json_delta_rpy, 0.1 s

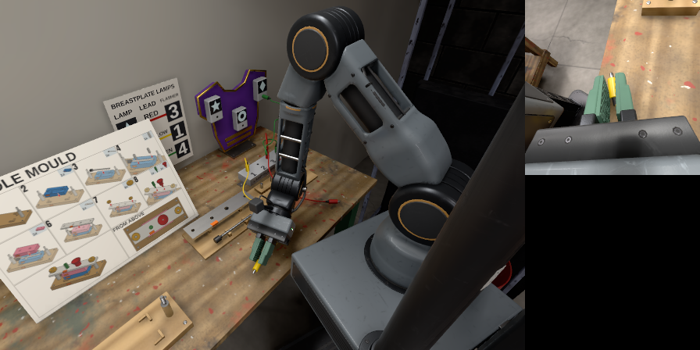R 234 245 61, -52 69 -50, 80 59 -1, 11. Base. Camera -119 401 618, 70 -34 -63, -45 -89 -2

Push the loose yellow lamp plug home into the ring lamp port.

{"arm": {"position": {"x": 12.0, "y": -3.7, "z": 16.0}, "rotation": {"roll": 0.0, "pitch": 0.0, "yaw": -4.6}, "grip": 0.01}}
